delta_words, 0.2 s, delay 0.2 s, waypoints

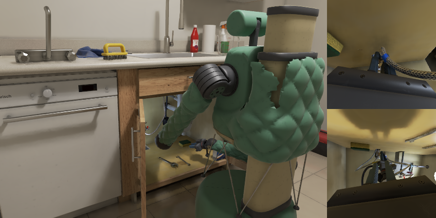R 236 813 1759, -62 38 68, -63 27 -73, 20. L 43 871 1951, -15 88 45, -99 -12 -10, 15. Base. Camera 906, 0 28 96, 100 -1 0

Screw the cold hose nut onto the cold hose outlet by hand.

R right 0 L left 1 down 2 near 1 ccw 1 tipright 1 open 10 B500500500
